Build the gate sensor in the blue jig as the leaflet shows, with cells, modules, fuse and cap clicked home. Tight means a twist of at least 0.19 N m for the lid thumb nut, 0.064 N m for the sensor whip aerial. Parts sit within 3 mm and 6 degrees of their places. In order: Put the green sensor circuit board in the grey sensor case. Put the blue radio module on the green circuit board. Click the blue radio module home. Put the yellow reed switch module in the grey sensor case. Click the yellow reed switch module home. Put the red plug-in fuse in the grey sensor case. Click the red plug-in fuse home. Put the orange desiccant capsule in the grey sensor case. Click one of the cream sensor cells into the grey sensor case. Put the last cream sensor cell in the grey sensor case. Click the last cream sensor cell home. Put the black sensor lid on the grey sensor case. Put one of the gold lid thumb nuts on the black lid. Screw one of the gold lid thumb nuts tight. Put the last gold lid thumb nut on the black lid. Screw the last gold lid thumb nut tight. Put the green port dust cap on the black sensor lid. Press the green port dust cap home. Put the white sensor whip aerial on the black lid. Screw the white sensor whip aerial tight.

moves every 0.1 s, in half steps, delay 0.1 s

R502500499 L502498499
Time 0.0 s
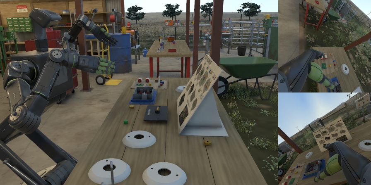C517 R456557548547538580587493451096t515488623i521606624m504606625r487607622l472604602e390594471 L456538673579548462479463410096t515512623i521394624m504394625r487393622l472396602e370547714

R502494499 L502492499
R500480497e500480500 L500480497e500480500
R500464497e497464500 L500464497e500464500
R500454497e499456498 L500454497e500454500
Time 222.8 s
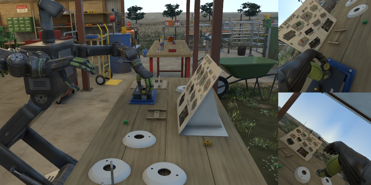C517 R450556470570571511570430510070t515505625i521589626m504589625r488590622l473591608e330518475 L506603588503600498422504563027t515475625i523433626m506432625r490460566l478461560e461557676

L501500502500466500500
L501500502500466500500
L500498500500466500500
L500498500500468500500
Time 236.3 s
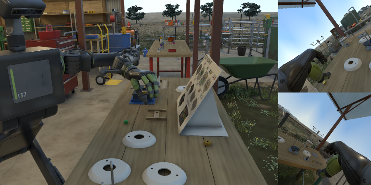C517 R373556373564571470564429469070t515505625i521589626m504589625r488590622l473591608e278518445 L509574464537579451452561563037t515479625i523427625m506427625r490459566l479461560e488556581

hold
hold
hold
hold
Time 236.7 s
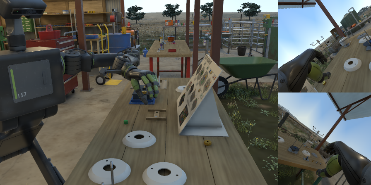C517 R373555374564571469564429469070t515505625i521589626m504589625r488590622l473591608e277518445 L509574465537579451452561563037t515479625i523427625m506427625r490459566l479461560e488556579

hold
hold
hold
hold
hold
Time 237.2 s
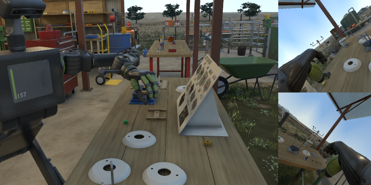C517 R373556373564571469564429469070t515505625i521589626m504589625r488590622l473591608e277518445 L509574464537579451452561563037t515479625i523427625m506427625r490459566l479461560e488556579

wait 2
L518508494503488508500
L532518489508474514500
L538522485509470516500
L539522486509470516500
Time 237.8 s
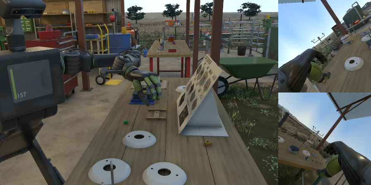C517 R373556373564571469564429469070t515505625i521589626m504589625r488590622l473591608e277518445 L512576464537582456444557560037t515479625i523427625m506427625r490459566l479461560e490557575

L538520487510468517500
L538520487510468517500
L538520487509470516500
L539522489509470516500
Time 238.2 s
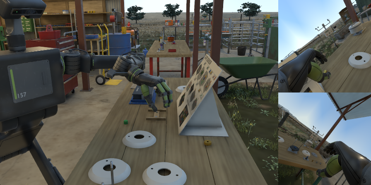C517 R373556373563571469564429469070t515505625i521589626m504589625r488590622l473591608e277518445 L521582461534590472423544546037t515479625i523427625m506427625r490459566l479461560e496559560

L539522489511470515500
L538522487509470516500
L538520487509470516500e509492441
L539520489510470517500e507492445
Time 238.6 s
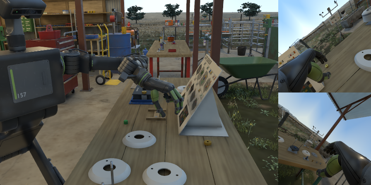C517 R373556373563571469564430469070t515505625i521589626m504589625r488590622l473591608e277518445 L528586460529594484411533532037t515479625i523427625m506427625r490459566l479461560e498559551

L539522489509470516500
L542524489509470516500
L546526489511468515500
L550528491511470515500
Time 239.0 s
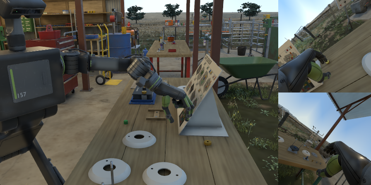C517 R373556373563571469564430469070t515505625i521589626m504589625r488590622l473591608e277518444 L538592458517598497402518509037t515479625i523427625m506427625r490459566l479461560e499559535

L559534492508474514500
L569538497507476513500
L569538500505480511500
L564536500505486506500
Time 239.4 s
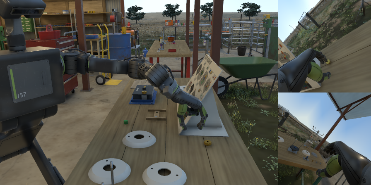C517 R373556373563571469564430469070t515505625i521589626m504589625r488590622l473591608e277518444 L548599457508600505401508492037t515479625i523427625m506427625r490459566l479461560e498560525

L541522502502492503500
hold
hold
hold
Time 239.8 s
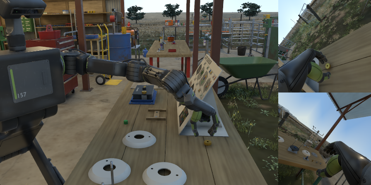C517 R373556373563571469564430469070t515505625i521589626m504589625r488590622l473591608e277518444 L557604457503600508401504485037t515479625i523427625m506427625r490459566l479461560e497560518

hold
hold
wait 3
L498498504
L499498506
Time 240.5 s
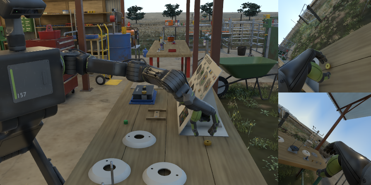C517 R373556373563571469564430469070t515505625i521589626m504589625r488590622l473591608e277518444 L557603457504600508401505486037t515479625i523427625m506427625r490459566l479461560e497561519

hold
hold
hold
L517516517
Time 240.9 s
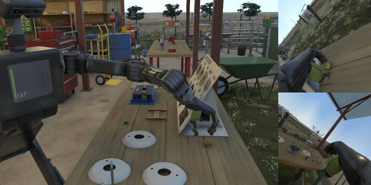C517 R373556373563571469564430469070t515505625i521589626m504589625r488590622l473591608e277518444 L557603458504600508401505486037t515479625i523427625m506427625r490459566l479461560e497561519

L534534530
L531544529
L517540517
L509536509e500510503
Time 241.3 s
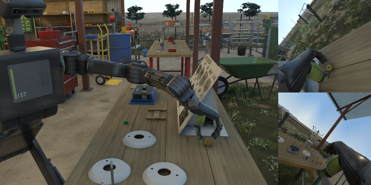C517 R373556373563571469564430469070t515505625i521589626m504589625r488590622l473591608e277518444 L562611463504600508401505486037t515479625i523427625m506427625r490459566l479461560e497563521

L502530503
L500516500
L498508501
Lt501501500
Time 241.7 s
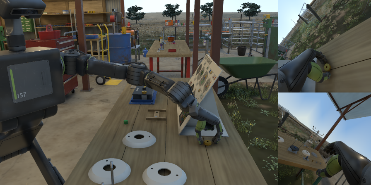C517 R373556373564571469564429469070t515505625i521589626m504589625r488590622l473591608e277518445 L563615463504600507401505486037t514479624i523427625m506427625r490459566l479461560e497565521

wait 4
L500506500t501496500i500505500m500505500
L499502498
L498500497i500505500m500505500
L499498496t501496500i500505500m500505500
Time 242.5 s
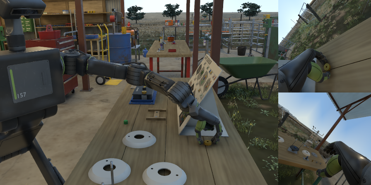C517 R373556373564571469564429469070t515505625i521589626m504589625r488590622l473591608e277518445 L562615463503600508401505486031t514477624i523431625m506431625r490459566l479461560e497565521

Lt501496500i500505500m500505500
Li500505500m500505500
Lt500496500i500505500m500505500
Lt500496500i500505500m500505500
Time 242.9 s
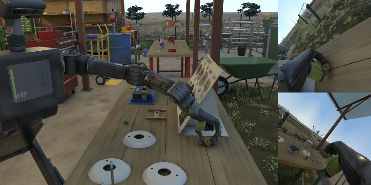C517 R373556373563571469564430469070t515505625i521589626m504589625r488590622l473591608e277518445 L562615462504600508401505486022t515473624i523436626m506437625r490459566l479461560e497565521

Lt500501500i500500499m500505500
Lt501496499i500502499m500501499
Lt501490497i499504498m500503498r500500498l500500498
Lt501487497i499506499r500500497
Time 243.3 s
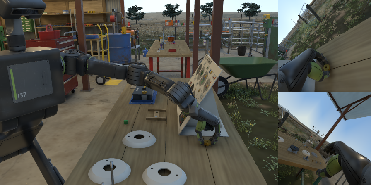C517 R373556373563571469564430469070t515505625i521589626m504589625r488590622l473591608e277518445 L562615462504600508401505486021t515474625i524438625m506440626r490459566l479461560e497565521

Lm500504498l501500497
Lm500505498r500500497
Li499507498r500500497l501499497
Lt501489498
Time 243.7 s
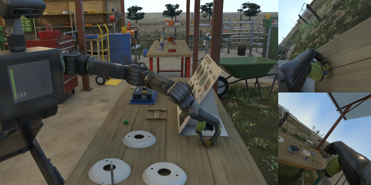C517 R373556373563571469564430469070t515505625i521589626m504589625r488590622l473591608e277518445 L562615462504600508401505486018t515472624i524438626m506439625r490460563l479461557e497565521

Lt501488497r500500497l500500498
Ll500500498
Lr500499497l500500498
L500498500m500506498l500499498
L497488500
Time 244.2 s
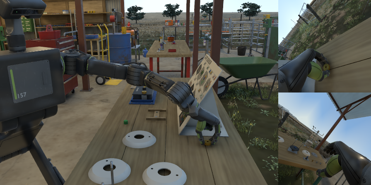C517 R373556373563571469564430469070t515505625i521589626m504589625r488590622l473591608e277518445 L562615462504600508401505486018t515472624i524439626m506439625r490459558l479460553e497565521

L489474495t502488497r500499498l500499498
L473456487499500498500
L457444482499504498500
L436440487497512492500
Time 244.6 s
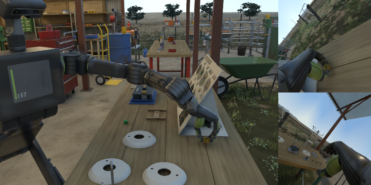C517 R373556373563571469564430469070t515505625i521589626m504589625r488590622l473591608e277518445 L560610461504600507401505486018t515472624i524439626m507439625r490458556l478459551e497563521

L422442495493520487500
L419446504492528486500e509488567
L424452511491532484500e507484571
L435460515491532484500
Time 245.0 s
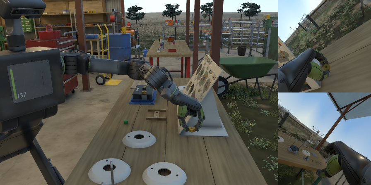C517 R373556373564571470564430469070t515505625i521589626m504589625r488590622l473591608e277518444 L545598458513599502401513499018t515472624i524439626m507439625r490458556l478459551e499560531

L444464518491532484500
L455466520491532484500
L461470521489532485500
L468472523489532485500
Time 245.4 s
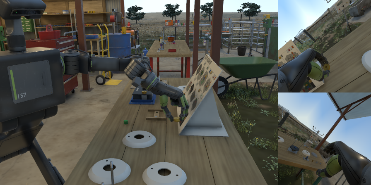C517 R373556373564571469564430469070t515505625i521589626m504589625r488590622l473591608e277518445 L532590461525596491406526521018t515472624i524439626m507439625r490458556l478459551e499559546

L469474525491532484500
L472474526490532483500
L473474524490532483500
L476474525491532484500
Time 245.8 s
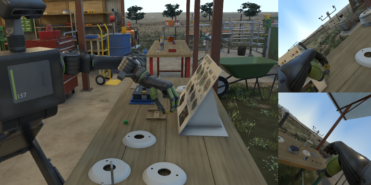C517 R373556373564571469564429469070t515505625i521589626m504589625r488590622l473591608e277518445 L525583466534591476419541542018t515472624i524439626m507439625r490458556l478459551e494558566

L476476525491532484500
L476476525490532483500
L476476525491532484500
L476476525491532484500
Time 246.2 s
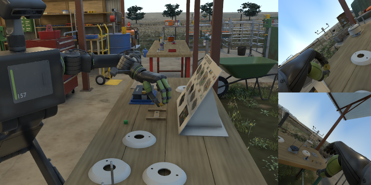C517 R373556373564571469564429469070t515505625i521589626m504589625r488590622l473591608e277518445 L520578470537585463435552555018t515472624i524439626m507439625r490458556l478459551e489557577

L476476522491530484500
L485486513493518490500
hold
hold
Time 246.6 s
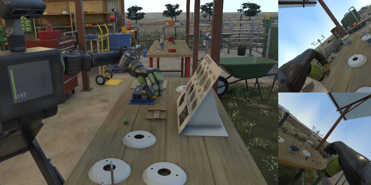C517 R373555373564571469564429469070t515505625i521589626m504589625r488590622l473591608e277518445 L515574474538578451453562563018t515472624i524439626m507439625r490458556l478459551e481554589

L503500498501500502500
hold
hold
hold
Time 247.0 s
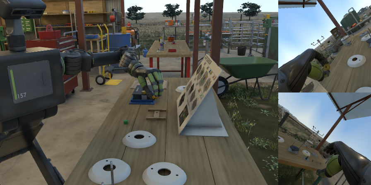C517 R373556373564571469564429469070t515505625i521589626m504589625r488590622l473591608e277518445 L515574474537579451453562563018t515472624i524439626m507439625r490458556l478459551e481554589

hold
L503500498
L502502496
hold
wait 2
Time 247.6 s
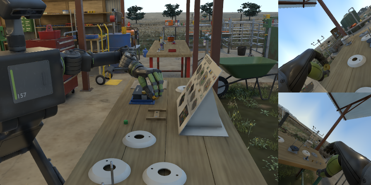C517 R373556373564571469564429469070t515505625i521589626m504589625r488590622l473591608e277518445 L516574474537579451453562563018t515472624i524439626m507439625r490458556l478459551e481554588

B499502503
B497506512
B494513526
B490520540
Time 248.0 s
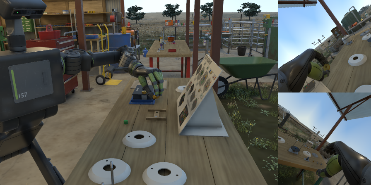C517 R378556375565571472565429471070t515505625i521589626m504589625r488590622l473591608e280518444 L517574481539579453450561561018t515472624i524439626m507439625r490458556l478459551e479554595

B487527551
B485531560
B483535568
L500498500 B481537573
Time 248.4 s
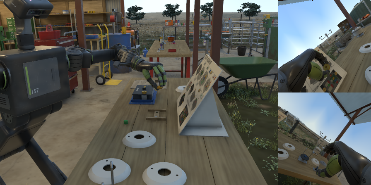C517 R401556389568571482568430481070t515505625i521589626m504589625r488590622l473591608e291518442 L522574515545579459442561553018t515472624i524439626m507439625r490458556l478459551e469554617

B480538575
B480537574
B481535570
B483532565
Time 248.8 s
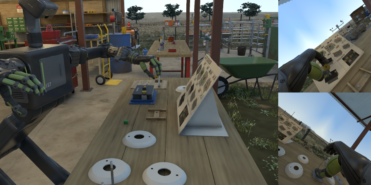C517 R431555419570571499571430499070t515505625i521589626m504589625r488590622l473591608e314518443 L518574571554579471430562537018t515472624i524439626m507439625r490458556l478459551e439554660

B486528557
B489524547
B492518534
B495511521
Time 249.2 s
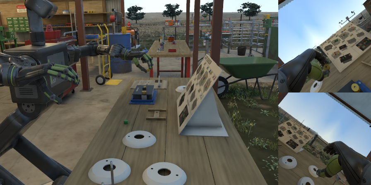C517 R445555438570571508570429508070t515505625i521589626m504589625r488590622l473591608e324518446 L510574600558579478426562527018t515472624i524439626m507439625r490458556l478459551e421554676

hold
hold
hold
hold
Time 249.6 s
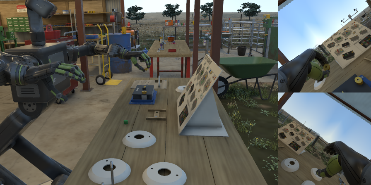C517 R447556441570571510570430510070t515505625i521589626m504589625r488590622l473591608e328518447 L508574604558579480425562526018t515472624i524439626m507439625r490458556l478459551e416554680

hold
hold
hold
hold
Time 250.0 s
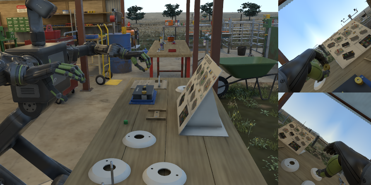C517 R447556441570571510570429510070t515505625i521589626m504589625r488590622l473591608e327518447 L508574604558579480425562525018t515472624i524439626m507439625r490458556l478459551e416554680

hold
L502496503502498503500
L504496512503496508500
L506508525505494516500i499508497m499505498r499499500l500499500
L508524539509490526500
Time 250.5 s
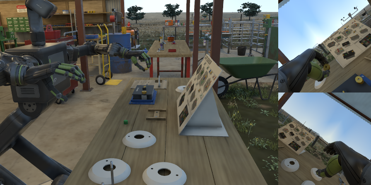C517 R447556441570571510570429510070t515505625i521589626m504589625r488590622l473591608e327518447 L509574606555581482422558525018t515472624i524439626m507439625r490458556l478459551e416554680

L510532545511488529500
L510536545511488529500
L511536546511488529500
L511534546511488532500
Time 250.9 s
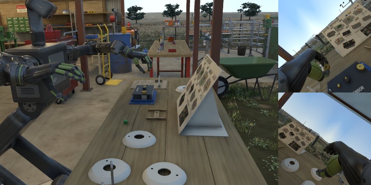C517 R447556441570571510570429510070t515505625i521589626m504589625r488590622l473591608e327518447 L509580615540591491411541522018t515472624i524439625m506439625r489457556l478458551e417554680

L513534545511488532500
L512536543512488531500
L511538539511488529500
L511536532509488526500
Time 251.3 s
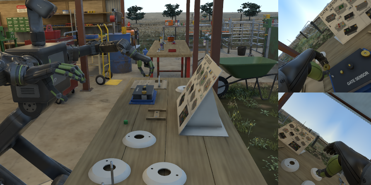C517 R447556441570571510570429510070t515505625i521589626m504589625r488590622l473591608e327518447 L510588625518598501403518516018t515472624i524439625m506439625r489457556l478458551e421554678

L506524518506492515500
hold
hold
hold
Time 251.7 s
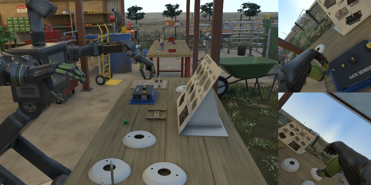C517 R447556441570571510570430510070t515505625i521589626m504589625r488590622l473591608e327518447 L511594630506600505401505510018t515472624i524439625m506439625r489457556l478458551e425555677

hold
hold
hold
L499510498
L496522495500502503500
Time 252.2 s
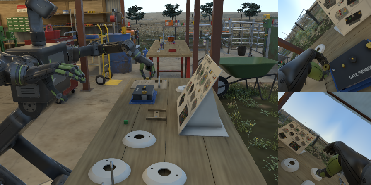C517 R447556441570571510570429510070t515505625i521589626m504589625r488590622l473591608e327518447 L511594630506600506401506510018t515472624i524439625m506439625r489457556l478458551e425555677

L495526496
L496524495
L498518497
L499514498
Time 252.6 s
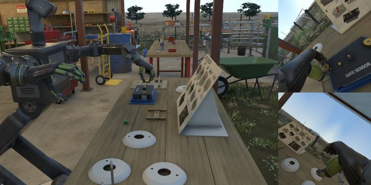C517 R447556441570571510570429510070t515505625i521589626m504589625r488590622l473591608e327518447 L509600629505600506401504511018t515472624i524439625m506439625r489457556l478458551e424556677

L502510499
L502508499
hold
L500502500
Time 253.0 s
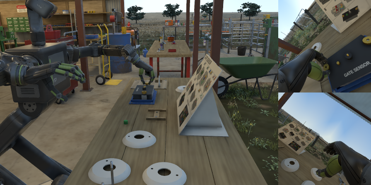C517 R447556441570571510570429510070t515505625i521589626m504589625r488590622l473591608e327518447 L509602629505600505401504511018t515472624i524439625m506439625r489457556l478458551e424556677

hold
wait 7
Lm500504498
Lt501494499i499503499m500502499
Lt500501500i500499500m500499500
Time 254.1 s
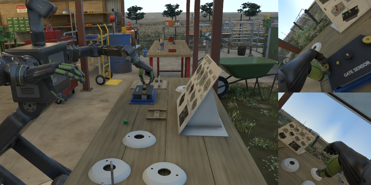C517 R447556441570571510570429510070t515505625i521589626m504589625r488590622l473591608e327518447 L509602629505600505401504511018t515472624i524439625m506439625r489457556l478458551e424556677

Lt500502500i500498500m500498500
Lt500504500i500496500m500496500
Lt500504500i500496500m500496500
Lt500503500i500496500m500494500r500500501l500500501
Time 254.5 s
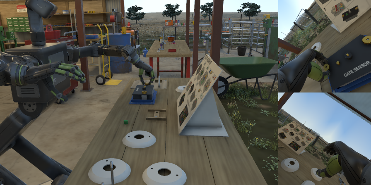C517 R447556441570571510570429510070t515505625i521589626m504589625r488590622l473591608e327518447 L509602629505600505401504511024t515475624i524436625m506436625r489457556l478458551e424556677

Lt500499500i500497500r500501502l501502503
Lt500499500r500502506l501503504
Lr500501504l500501504
Ll500500502
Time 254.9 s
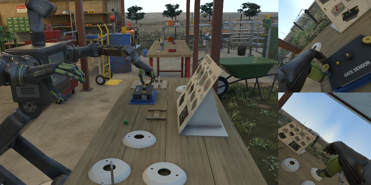C517 R447556441570571510570429510070t515505625i521589626m504589625r488590622l473591608e327518447 L509602629505600505401504511029t515476624i524432625m506431625r490459560l478460554e424556677

Lr500500502l500500502
hold
Lr500500502
Lr500500502l501500502
Lr500500502
L495500516494500499500r500500502
L483502542489500498500l500500501
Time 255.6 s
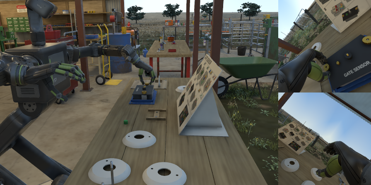C517 R447556441570571510570429510070t515505625i521589626m504589625r488590622l473591608e327518447 L509602629505600505401504511029t515476624i524432625m506431625r490459564l478460558e424556677

L478502528490500497500r500501501
L484500485i499502500r500501501
L490500448497502500500i499504499l501501501
L490500431i500508499
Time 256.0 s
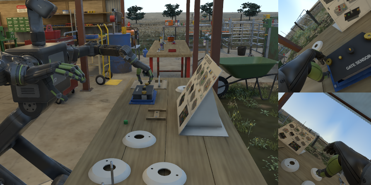C517 R447555441570571510570429510070t515505625i521589626m504589625r488590622l473591608e327518447 L506602631507600500401507510034t515476624i524424626m506431625r490460566l478460559e419556679

L507500445i500510499
L538500470i500504499m501508498
L548498505t500499500i500499500m501504499
L531500532m501501500
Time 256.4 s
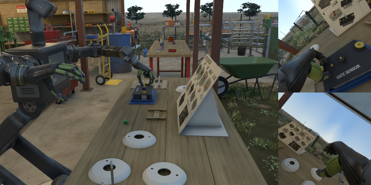C517 R447556441570571510570429510070t515505625i521589626m504589625r488590622l473591608e327518447 L509602623507600499401507511029t515476624i524434625m506431625r490460566l479461560e425557677

L514500547500500500500
L508500556m500499500
L492500553t491496499
L464500539t490490498
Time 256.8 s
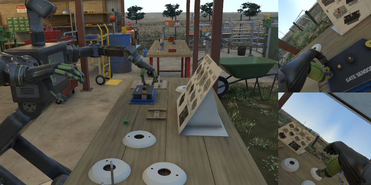C517 R446556440570571510570429510070t515505625i521589626m504589625r488590622l473591608e327518447 L512602630506600499401506511037t523483625i524431625m507431625r490460566l479461560e424557677

L455502503t497495499
L473498466t500499500
L488498442
L490500428t502501500i501506499e535500490
